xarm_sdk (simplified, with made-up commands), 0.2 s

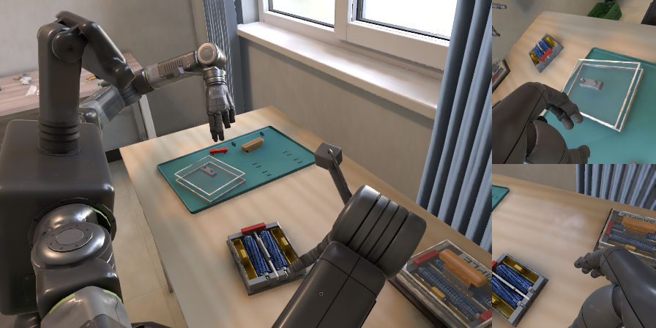R 445 -330 165, -32 54 -78, 95 15 -28, 96, tips 15 -12 123, 21 106 124, 4 106 125, -13 107 122, -28 104 102. L 486 275 100, 1 -1 -100, 30 95 0, 28, tips 15 -25 124, 24 -68 125, 6 -69 125, -10 -40 66, -22 -40 59. Base. Camera 199 -673 600, 30 79 -53, 91 -41 -9
right.set_servo_cartesian([444.7, -330.1, 164.8, -160.0, -33.7, 87.3])
right.set_gripper_position(850)
right.move_thumb(15.0, -12.0, 123.1)
right.move_index(21.1, 105.7, 124.2)
right.move_middle(4.0, 106.3, 125.3)
right.move_ring(-12.5, 106.7, 121.6)
right.move_little(-28.1, 104.4, 102.2)
left.set_servo_cartesian([485.9, 274.5, 100.3, -179.8, 0.7, 162.4])
left.set_gripper_position(251)
left.move_thumb(14.7, -25.1, 124.5)
left.move_index(23.7, -68.4, 125.2)
left.move_middle(6.0, -68.5, 125.2)
left.move_ring(-9.8, -40.3, 65.9)
left.move_little(-21.6, -39.6, 59.4)
base.move(0.0, 0.0, 0.0)

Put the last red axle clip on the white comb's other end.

right.set_servo_cartesian([444.7, -329.8, 164.8, -160.0, -33.7, 87.3])
left.set_servo_cartesian([493.6, 314.7, 71.7, -179.7, 0.6, 161.2])
left.set_gripper_position(256)
left.move_thumb(14.8, -25.0, 124.5)
left.move_middle(6.0, -69.2, 125.3)
left.move_ring(-9.9, -40.2, 65.5)
left.move_little(-21.2, -39.5, 58.8)
base.move(0.0, -0.1, 0.0)
